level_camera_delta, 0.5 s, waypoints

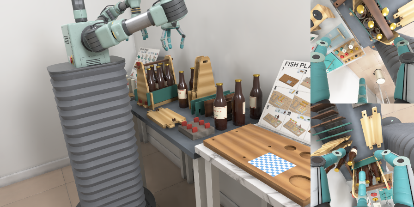R 71 151 1359, 0 100 0, -94 0 33, 69, tips 0 -49 147, 34 20 147, -34 20 147. L -116 110 1714, 0 100 0, 43 0 -90, 142, tips 0 82 147, 71 -41 147, -71 -41 147. Base. Camera 538, -4 31 95, 99 11 0

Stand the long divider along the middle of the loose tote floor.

R545540492500453500469t500520500i488494500m512494500 L500500500 B500500500
